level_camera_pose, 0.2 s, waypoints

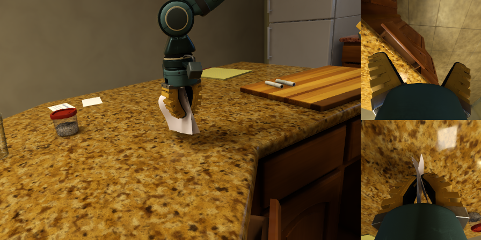R -11 189 592, 0 100 0, -87 0 -49, 3. L 242 43 267, 0 100 0, 44 0 -90, 87. Camera 276, -3 33 94, 99 10 0
R497547398500600500413500451003 L561511317500600500544500410087

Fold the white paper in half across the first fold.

R496547395500600502424502435005
